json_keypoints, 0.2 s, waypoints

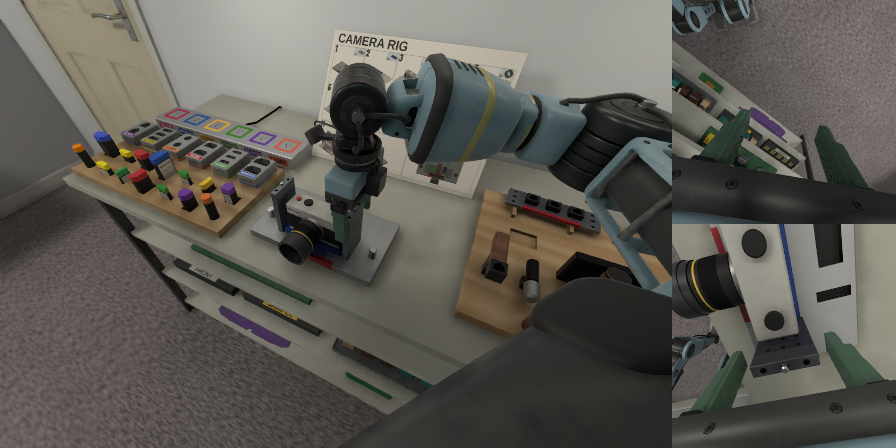R 504 -224 107, -1 -1 -100, 57 -82 1, 84. L 367 272 270, 0 0 -100, 42 91 0, 70. Base. Head -27 47. Camera 200 -36 467, 61 -31 -73, -45 -89 0
{"right": {"points": [505.3, -222.0, 226.9, 474.7, -181.1, 106.5, 533.9, -266.3, 107.3]}, "left": {"points": [367.7, 271.5, 389.7, 386.5, 312.3, 269.8, 348.5, 231.0, 269.7]}, "base": [0.0, 0.0, 0.000], "head": [-0.465, 0.812]}

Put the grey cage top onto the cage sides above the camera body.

{"right": {"points": [505.3, -222.1, 227.9, 473.6, -179.5, 107.6, 535.1, -268.0, 108.3]}, "left": {"points": [367.7, 271.3, 389.8, 386.5, 312.2, 269.8, 348.5, 230.9, 269.7]}, "base": [-0.1, 0.0, 0.000]}
